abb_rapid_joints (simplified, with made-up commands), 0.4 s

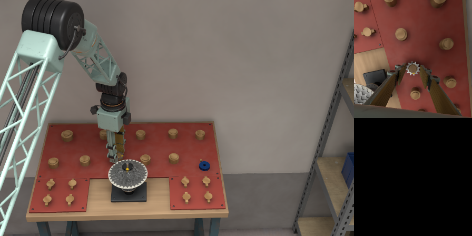R joints 21 50 98 0 32 -91, 791 -287 43, 0 0 -100, 94 -34 0, 51. Torso joints 156. Base. Camera -513 -428 1343, 76 -5 -65, -4 -100 3
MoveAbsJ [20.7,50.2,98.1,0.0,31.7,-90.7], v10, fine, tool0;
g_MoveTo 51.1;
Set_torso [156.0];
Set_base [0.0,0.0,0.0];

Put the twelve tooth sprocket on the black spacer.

MoveAbsJ [20.8,49.0,98.4,0.0,32.6,-90.3], v30, fine, tool0;
g_MoveTo 40.9;
